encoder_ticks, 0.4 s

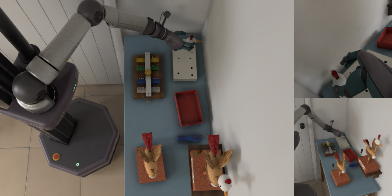R joints -72 83 -20 59 102 -36 19, 532 563 901, 52 61 -60, 76 -65 0, 57, tips 15 12 125, 24 84 125, 6 84 125, -10 41 66, -21 39 59. Torso joints 815. Base. Camera 569 -197 2178, -10 29 -95, 95 32 0
1230,2992,1821,2723,3209,1637,2270,57,15,12,125,24,84,125,6,84,125,-10,41,66,-21,39,59,815,0,0,2048

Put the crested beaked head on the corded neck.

1243,3022,1842,2671,3234,1606,2242,59,15,9,125,24,84,125,6,84,125,-10,41,66,-21,39,60,815,0,0,2048
